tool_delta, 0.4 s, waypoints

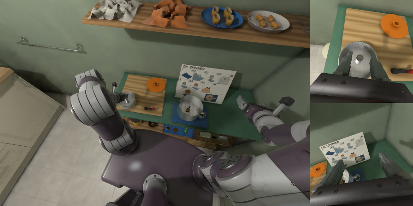R 455 475 268, 32 49 81, 92 2 -39, 94. L -249 774 505, 18 75 63, 96 -1 -27, 48. Base. Camera 924, 0 87 49, 100 0 0

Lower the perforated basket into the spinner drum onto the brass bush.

R500501500500500500500 L495494505503500497500 B500500500
